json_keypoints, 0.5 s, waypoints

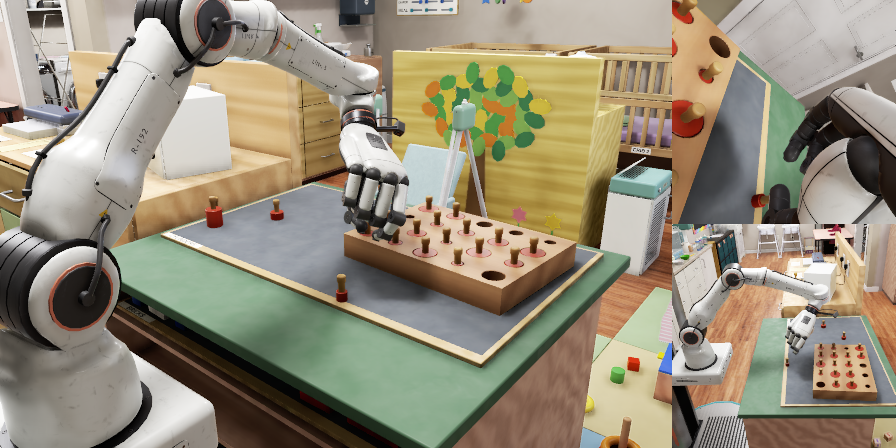R 575 -43 111, -33 5 -94, -37 -93 8, 17, tips 24 40 154, 24 94 157, 9 62 105, -14 58 94, -31 55 84. Base. Camera -171 -627 494, 70 62 -35, 65 -76 -3
{"arm": {"points": [614.6, -49.2, 224.0, 581.5, -25.5, 109.7, 567.9, -59.8, 112.5], "thumb": [23.6, 39.5, 154.4], "index": [24.3, 93.7, 156.6], "middle": [9.1, 62.1, 105.1], "ring": [-13.9, 57.6, 93.6], "little": [-30.6, 55.3, 84.5]}, "base": [0.0, 0.0, 0.000]}

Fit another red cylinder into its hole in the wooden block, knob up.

{"arm": {"points": [554.5, -45.6, 194.8, 529.5, -11.3, 81.0, 505.3, -39.1, 84.0], "thumb": [23.7, 38.8, 154.4], "index": [24.1, 93.5, 156.5], "middle": [9.0, 62.1, 104.8], "little": [-30.3, 55.3, 84.4]}, "base": [-0.2, 0.2, 0.000]}
